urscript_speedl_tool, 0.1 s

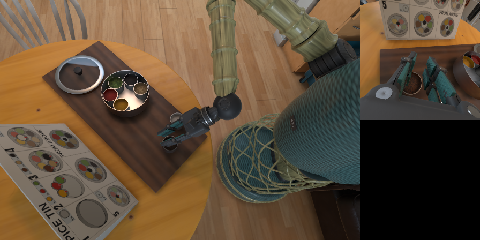R 25 675 214, -77 57 -29, -35 0 94, 26. Base. Camera 1551, 10 92 38, 99 -10 0

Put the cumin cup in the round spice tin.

speedl(in_tool([-0.066, 0.074, -0.006, 0.00, 0.00, 0.00]), a=5)
rq_move(216)
set_base([0.000, 0.000, 0.00])
